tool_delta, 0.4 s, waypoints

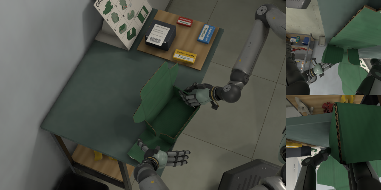R 109 1508 889, -74 57 35, -43 -1 -90, 3, tips 0 -13 143, 23 10 147, 0 7 146, -23 5 145. L 9 1520 641, 31 64 70, -92 2 40, 126, tips 0 102 125, 23 -102 128, 0 -101 130, -23 -103 129. Base. Camera 2371, -4 86 51, 100 5 0

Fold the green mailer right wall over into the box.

R500502503500501497497t500523488i500484492m500486494r500490495 L498497509497500498500t500500500i500501501m500499500r500501500 B500500500
